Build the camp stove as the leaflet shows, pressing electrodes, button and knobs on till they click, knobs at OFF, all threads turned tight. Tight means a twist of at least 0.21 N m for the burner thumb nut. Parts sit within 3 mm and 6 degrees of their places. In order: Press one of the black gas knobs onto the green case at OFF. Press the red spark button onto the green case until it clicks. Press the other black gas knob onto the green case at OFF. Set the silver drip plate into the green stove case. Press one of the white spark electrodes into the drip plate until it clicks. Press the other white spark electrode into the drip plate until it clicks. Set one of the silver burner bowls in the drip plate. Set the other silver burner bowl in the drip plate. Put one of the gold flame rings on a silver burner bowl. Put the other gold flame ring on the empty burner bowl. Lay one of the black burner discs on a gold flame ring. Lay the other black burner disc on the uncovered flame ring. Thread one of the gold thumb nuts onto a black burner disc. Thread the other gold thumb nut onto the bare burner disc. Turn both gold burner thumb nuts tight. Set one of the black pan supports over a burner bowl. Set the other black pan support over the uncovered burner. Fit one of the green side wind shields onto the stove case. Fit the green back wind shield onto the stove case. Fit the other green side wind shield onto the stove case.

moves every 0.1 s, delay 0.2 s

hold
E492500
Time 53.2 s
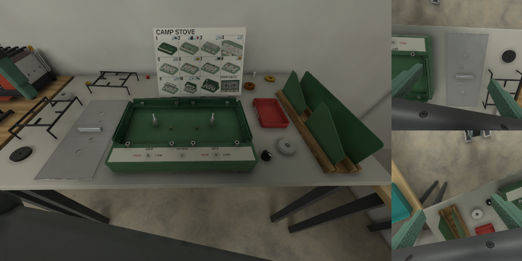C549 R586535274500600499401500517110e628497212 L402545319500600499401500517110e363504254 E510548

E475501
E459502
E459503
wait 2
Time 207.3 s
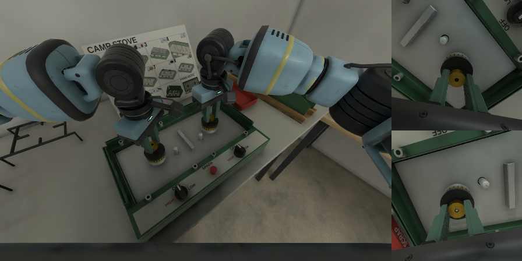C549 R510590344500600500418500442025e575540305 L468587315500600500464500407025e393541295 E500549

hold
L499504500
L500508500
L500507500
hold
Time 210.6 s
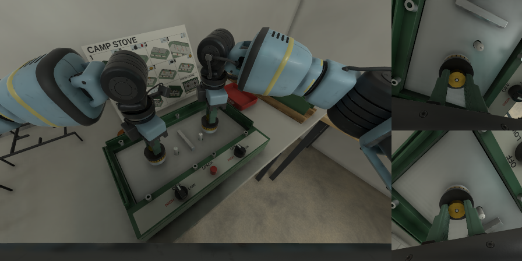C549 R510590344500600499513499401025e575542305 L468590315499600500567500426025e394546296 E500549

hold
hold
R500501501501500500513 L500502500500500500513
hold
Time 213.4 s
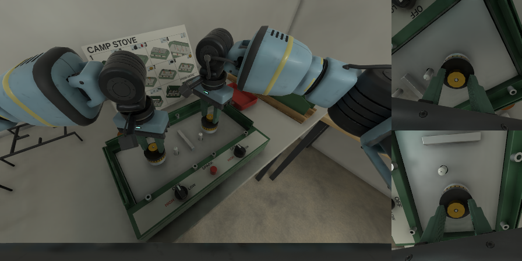C549 R510590344500600500422500563038e575541305 L468590314500600500400500508038e393544295 E500549

R501500500499442499500 L500500500499442500500
R501500500499442499500 L500500500499442500500e500496500
R500500500499446499500 L500500500500446500500
R500500500499466499500 L500499500500466500500
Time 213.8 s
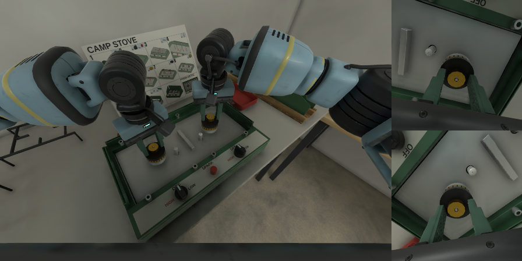C549 R510590344500600501402500481038e576541305 L468590314500600500430500429038e393544295 E500549

R500500500500488500500 L500499500500488500500
hold
R501500500500500500500
hold
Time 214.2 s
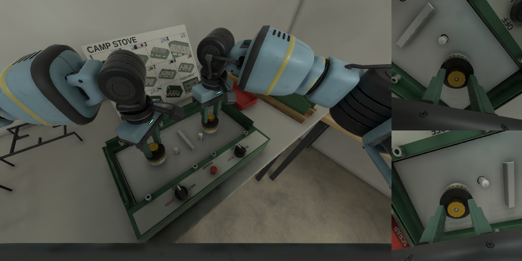C549 R510590344499600501418500443038e576541305 L468589314500600500464500407038e393542295 E500549

R500500500500500500462 L500501500500500500462
hold
hold
hold
R500500500500504500500 L500500500500504500500
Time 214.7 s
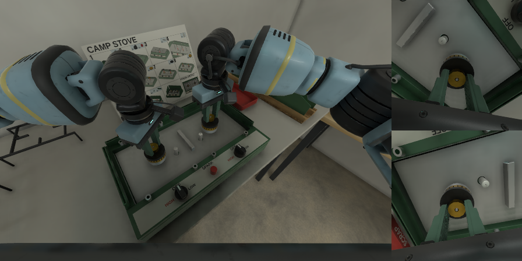C549 R510590344499600501418500443027e576541305 L468589314500600500464500407027e393542295 E500549

R500500500500525500500 L500500500500524500500
R499500500501546500500e498497500 L500500500500546500500
R499500500501556501500 L500500500501556500500
R499500500501558501500 L500500500501558500500e500499500
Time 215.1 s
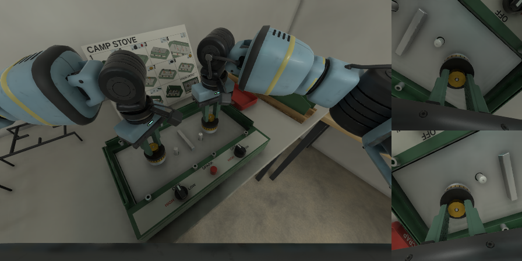C549 R510590344500600500406500465027e576541305 L468589314500600500443500418026e393543295 E500549

R499500500501558501500 L500500500501558500500
R499500501502558501500 L500500500501558500500
R498500501502559501500 L500500500501559499500
R498500501502558502500 L499500500501558499500e499500499
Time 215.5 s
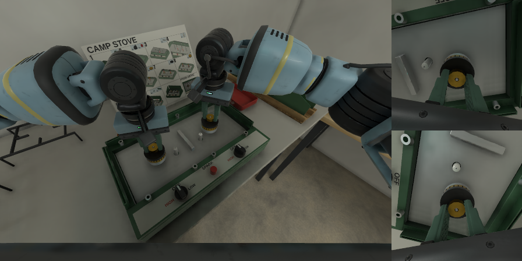C549 R510590344501600500413501548027e575540305 L468590315500600500400500491026e393543295 E500549

R498500501502557502500 L499500500501558500500
R499500502502558501500 L499500500501558500500
R499500502503558501500 L499500500501558500500e500500500
R499500502503557501500e501497500 L499500500501557500500
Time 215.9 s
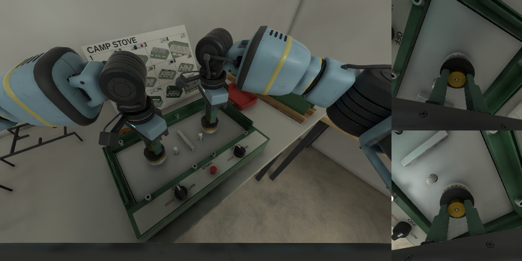C549 R510590344501600499481502598026e574541305 L468590315500600500429500571026e393544295 E500549

R499500502503558501500 L499500500501558500500
R499501502503558501500 L499500500501558500500
R500501502502558500500 L499500501501558500500
R500501502502559500500 L499500501502559500500e500499500
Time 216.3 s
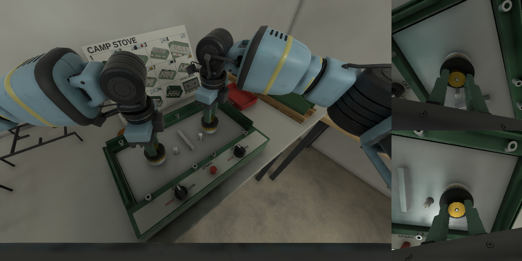C549 R510590344500600499563501578026e575541305 L468590315501600499508501600026e393545295 E500549

R500501502502558500500 L499500501502558500500
R500501502502558500500 L499500501502558499500
R500501502502558500500 L499500501501557499500e498500499
R500501502502558501500 L499500501501558499500
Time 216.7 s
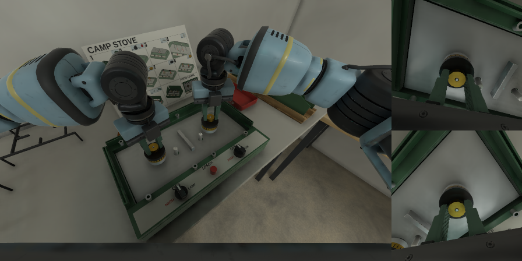C549 R510590344500600499600500502026e575541305 L468590315500600499582501557026e394545296 E500549

R500501502502558501500 L499500501501558499500
R501501501502558501500 L500500501501558499500e500500500
R500501501502558501500 L500500501501558499500
R500501501502554501500e501498500 L500500501501554499500
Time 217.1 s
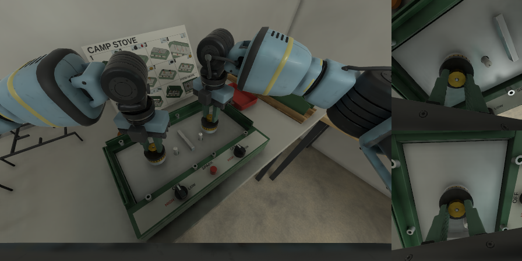C549 R510590344500600499566499425026e575542305 L468590314499600499597500474026e394546296 E500549

R500501501501534501500 L500500501501534499500
R500500501501513500500
L500500501500502500500
hold
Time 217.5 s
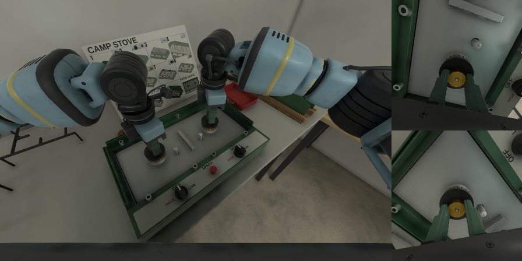C549 R510590344499600499509499400026e576541305 L468590315500600500563500423026e394546295 E500549

hold
R500500501501500500512 L500500501500500500512
hold
hold
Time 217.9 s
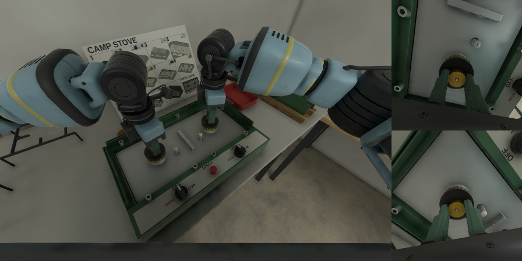C549 R510590344500600499508499400026e576541305 L468590315500600500563500422026e394546295 E500549

hold
R500500500500496500500 L500500499500496500500
R500500500500475500500 L500500499500476500500
R500501500499454499500 L500501500500454500500e500498500
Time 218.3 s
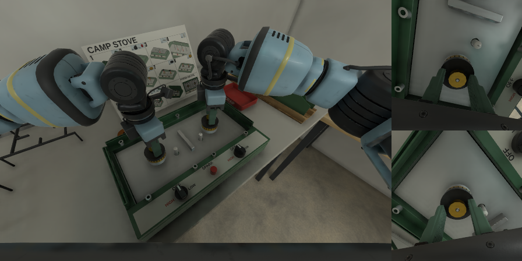C549 R510590345500600500509500400038e576541305 L468590315500600500563500423038e394546295 E500549

R500501500499444499500 L500501501499444500500
R500500501499443499500 L500500500499442500500
R500500501499443499500 L500500500499442500500e500498500
R500500500499442499500 L500500500499443500500
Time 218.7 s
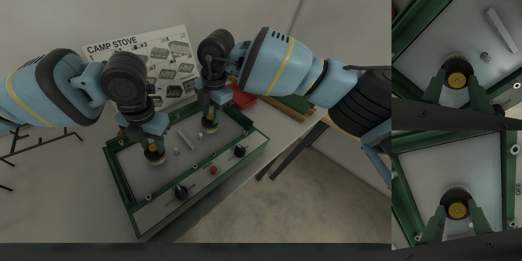C549 R510590345500600500569500428038e576541305 L468590315500600500598500479038e394545295 E500549

R499500500499442499500 L500500500499442500500
R499500500499441499500 L500500500499441500500
R499500500499441499500 L500500500499442500500e500497500
R500500500499442499500 L500500500499443501500
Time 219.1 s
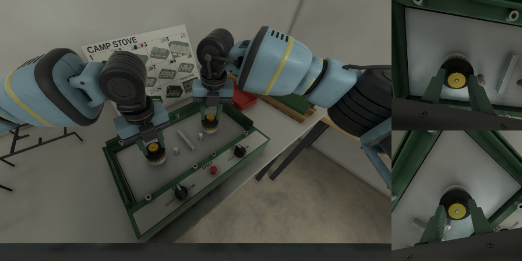C549 R510590345500600500600500507038e575541305 L468590314500600500579500562038e393545295 E500549

R500500500499443499500 L500500500499442501500
R499501500499443499500 L500500500499442500500
R499501500499442499500 L499500500499442500500e499498499
R499500499499442499500 L499500500499442500500
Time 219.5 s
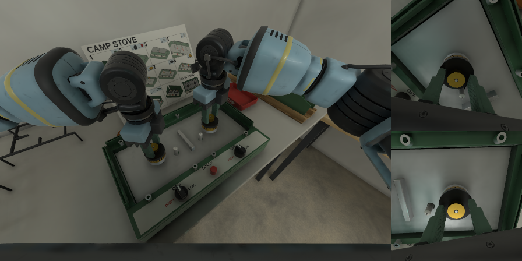C549 R510590345501600500559500580038e575541305 L468590315500600500504500600038e394545295 E500549

R500500499499441499500 L500500500499441500500
R500501499498441499500 L500501499499441500500e500499500
R500500500498442499500 L500500500499442500500
R500500500499443499500 L500500500499443500500
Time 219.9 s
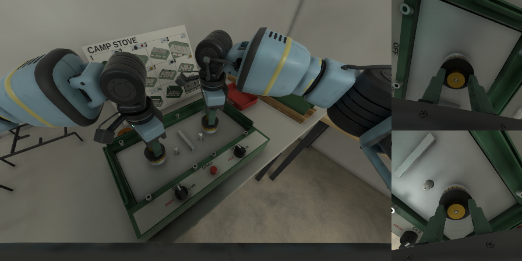C549 R510591345501600501476500597038e575541305 L468590315500600500425500567038e393545295 E500549

R500500500499442499500 L500500500499442500500
R501500499499442499500 L500500500499442501500e502496501
R501500499499442499500 L500500500499442501500
R501500500499443499500 L501500500500443500500
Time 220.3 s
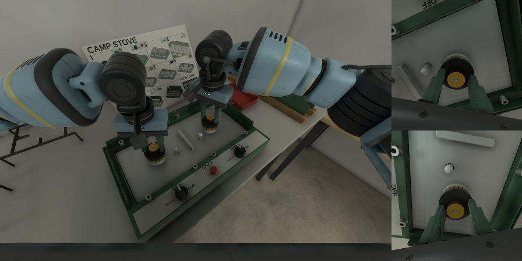C549 R510591344501600501410500544038e575541305 L468590314500600500401500486038e393545295 E500549

R501500500499443499500 L501500500500443500500
R501500500499446499500 L500500500499446500500e500498500
R500500500499466499500 L500500500499466500500
R500501500499488500500 L500500500500488500500
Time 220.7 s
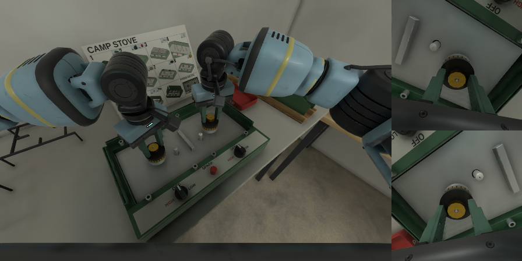C549 R510591344500600501408500460038e576541305 L468590315499600500446500416038e394544295 E500549

hold
hold
R500499500500500500462 L500500500500500500462
hold
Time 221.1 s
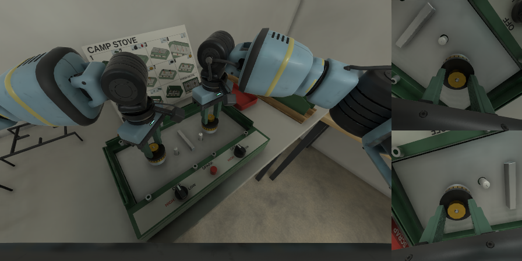C549 R510591344499600500418500443038e576541305 L468590315499600500464500407038e394543295 E500549

hold
hold
R500500500500504500500 L500500500500504500500
R499500500501525500500 L500500500500524500500
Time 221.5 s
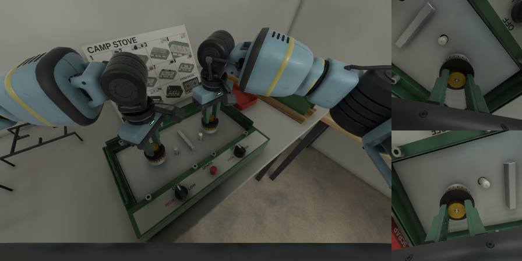C549 R510591344499600500418500443027e576541305 L468590315499600500464500407027e394543295 E500549

R499500500501546500500 L500500500501546500500
R499500500501556501500 L500500500501556499500e498500499
R499500501502558501500 L500500500501558499500
R499500501502558501500 L500500500501558499500
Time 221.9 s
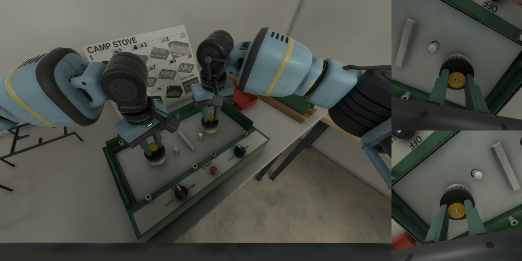C549 R510591344500600500401500485027e576541305 L468590314499600500426499432027e394544295 E500549

R499500501502558501500 L500500500501559499500e498501499
R499500501502558501500e500497500 L500500500501559499500
R499500501502558501500 L499500500501558499500
R499500502502559502500 L499500500501558499500
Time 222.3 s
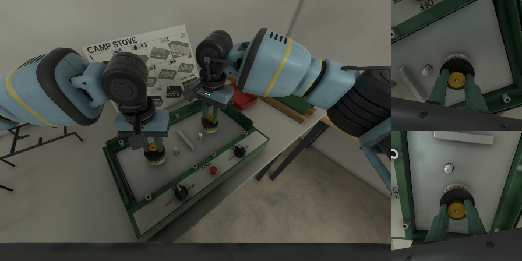C549 R510591344501600500425501566027e575542305 L468590315499600500401499513027e394544295 E500549

R499500502502559502500 L499500500501558499500e499500499
R499500502502558501500 L499500500501558499500
R499500502503558501500 L499500500501559500500
R499500502503558501500 L499500500501558500500e500499500
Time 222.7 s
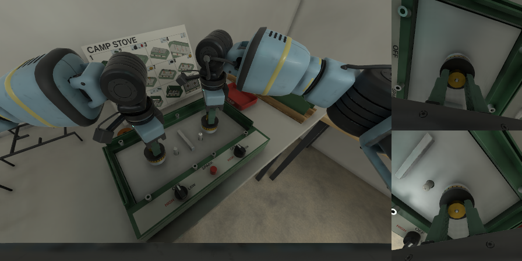C549 R510591344501600498503502600027e575541305 L468590315500600500446500584027e393545295 E500549

R499500502503559501500 L499500501501559500500
R500500502503558500500 L499501501501558500500
R500500502503558500500 L499501501502557500500
R500501502502558500500 L499501501502557500500e500498500
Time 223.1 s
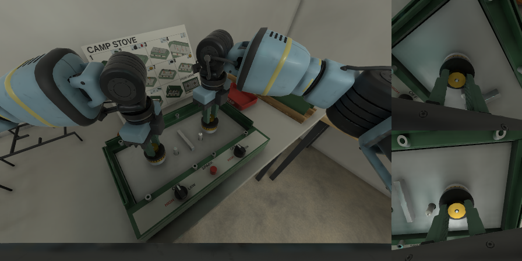C549 R510591344500600498578501562027e575542305 L468590314500600499530501595027e393545295 E500549

R500501502502558500500e500497500 L499500501502558500500
R500501502502558500500 L499500501501559499500
R500501502502558500500 L500500501501558499500
R500501501502558501500 L500501501502557499500
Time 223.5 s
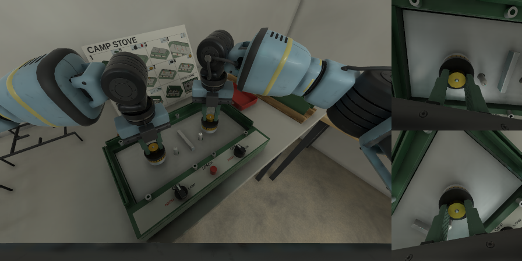C549 R510591344500600499598500480027e575542305 L468590315500600499592501538027e394545295 E500549

R500501501502558501500 L500501501502558499500e498499499
R500501501502558501500 L500501501501558499500
R500501501502554501500 L500501501501554499500
R500501501501534501500 L500501501500534499500
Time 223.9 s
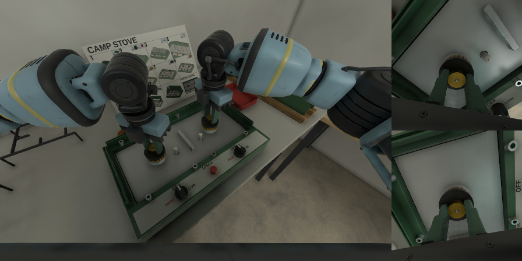C549 R510591344500600499548499412027e575542305 L468590315499600500589501454026e394545296 E500549

R500501501501513501500 L500500500500513500500
hold
hold
R500501501501499500511 L500500500500500500511
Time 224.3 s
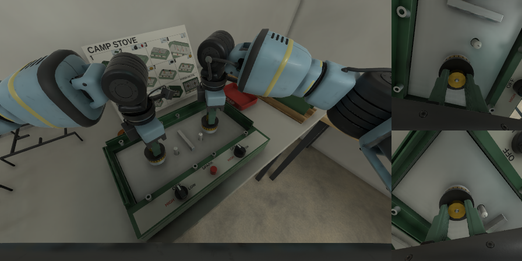C549 R510591344500600499508499400027e576542305 L468590315499600500563500422026e394546295 E500549

hold
hold
hold
R500499500500496500500 L500500500500495500500
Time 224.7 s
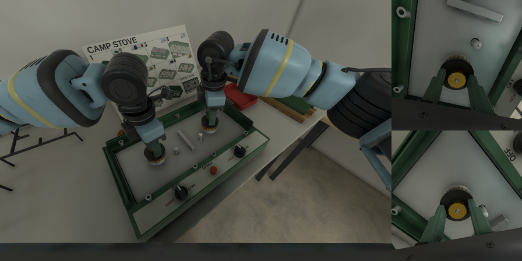C549 R510591344500600500509500400038e576542305 L468590314499600500563500422037e394546295 E500549

R500499500500476500500 L500500501500475500500
R500500501499454499500 L500500501499454500500e500498500
R500500501499445499500 L500500500499445500500
R500500500499443499500 L500500500500443500500
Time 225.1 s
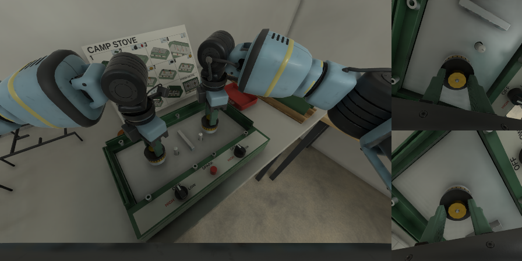C549 R510591344499600500533500406038e576542305 L468590315500600500581500441037e394546295 E500549

R500500500499442499500 L500501500499442500500e500499500
R500500500499442499500 L500500500499442500500
R499500500499442499500 L499500500499442500500
R499499500499442499500 L499500500499442500500
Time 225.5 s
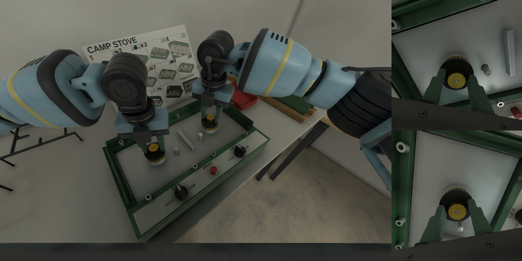C549 R510591345500600500593500464038e575542305 L468590315500600500597500523037e394545295 E500549

R499500500499442499500 L500500500499442500500e500497500
R499500500499442499500 L500500500499442500500
R500500500499442499500 L500500500499442501500
R500499500499441499500 L500500500499442501500
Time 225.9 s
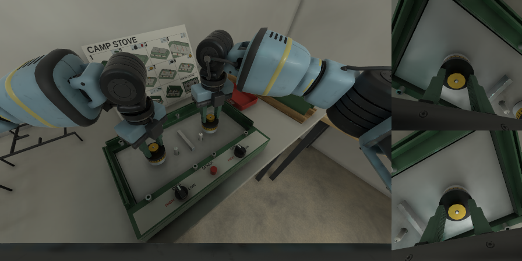C549 R510591345500600500588500548038e575541305 L468590315501600500546500589037e393545295 E500549

R500500500499442499500 L500500500499443500500e501497500
R499500500499443499500 L500500500499442500500
R499500499498442499500 L500500500499441500500
R500500499498442499500 L500500500499442500500
